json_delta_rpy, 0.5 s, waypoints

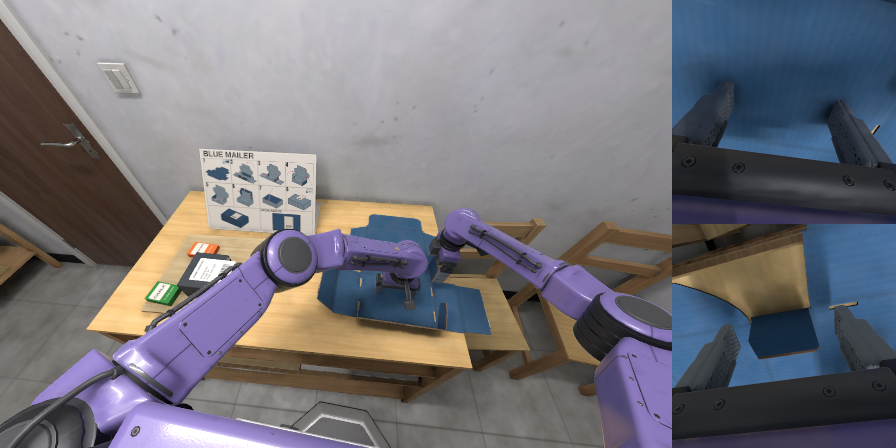R 600 -240 51, 0 3 -100, -100 -1 0, 94. L 506 -111 16, 8 0 -100, -1 100 0, 94. Base. Head 9 48. Camera 124 14 730, 66 10 -74, 16 -99 0

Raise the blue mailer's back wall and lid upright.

{"right": {"position": {"x": -23.7, "y": -3.4, "z": 14.7}, "rotation": {"roll": -1.5, "pitch": 0.1, "yaw": 0.0}}, "left": {"position": {"x": 0.1, "y": -0.4, "z": -10.1}, "rotation": {"roll": 0.2, "pitch": -0.1, "yaw": -0.3}}}
